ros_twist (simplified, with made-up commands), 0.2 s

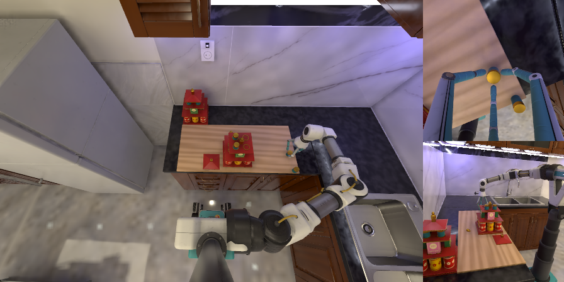R 516 -567 57, 0 0 -100, -85 -52 0, 42, tips 0 -27 200, 23 14 200, -25 14 200. Base. Camera 41 -11 1132, 46 2 -89, 2 -100 -1

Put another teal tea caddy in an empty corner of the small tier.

twist: {linear: {x: 0.000, y: 0.000, z: -0.030}, angular: {x: 0.00, y: 0.00, z: 0.00}}
gripper: {position: 0.033}
thumb: {thumb_x: 0.000, thumb_y: 0.016, thumb_z: 0.000}
index: {index_x: -0.016, index_y: -0.009, index_z: 0.000}
middle: {middle_x: 0.013, middle_y: -0.007, middle_z: 0.000}
cmd_vel: {linear: {x: 0.000, y: 0.000}, angular: {z: 0.00}}
